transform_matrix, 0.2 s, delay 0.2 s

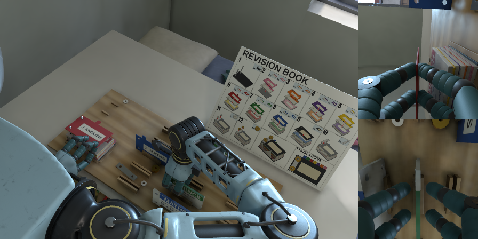R 370 -224 78, 0 -1 -100, 100 -8 0, 16, tips 19 -16 131, 19 16 131, -19 17 131, -19 -17 131. L 349 62 75, 99 -7 -9, -10 -2 -100, 0, tips 18 4 130, 19 -7 130, -19 -7 130, -19 4 130. Base. Camera -67 -373 897, 60 24 -77, 47 -88 9
right matrix: 0.078 0.997 -0.004 0.370 0.997 -0.079 -0.005 -0.224 -0.006 -0.003 -1.000 0.078; gripper: 0.016; thumb: 0.019 -0.016 0.131; index: 0.019 0.016 0.131; middle: -0.019 0.017 0.131; ring: -0.019 -0.017 0.131
left matrix: -0.067 -0.096 0.993 0.349 -0.997 -0.018 -0.069 0.062 0.024 -0.995 -0.095 0.075; gripper: 0.000; thumb: 0.018 0.004 0.130; index: 0.019 -0.007 0.130; middle: -0.019 -0.007 0.130; ring: -0.019 0.004 0.130
base: 0.000 0.000 0.000

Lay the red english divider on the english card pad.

right matrix: 0.079 0.997 -0.002 0.370 0.997 -0.079 -0.005 -0.225 -0.005 -0.002 -1.000 0.078; gripper: 0.007; thumb: 0.019 -0.012 0.131; index: 0.019 0.011 0.131; middle: -0.019 0.013 0.131; ring: -0.019 -0.011 0.131
left matrix: -0.067 -0.096 0.993 0.349 -0.997 -0.018 -0.069 0.061 0.025 -0.995 -0.095 0.081; gripper: 0.001; thumb: 0.018 0.002 0.129; index: 0.019 -0.003 0.128; middle: -0.019 -0.003 0.128; ring: -0.019 0.000 0.128
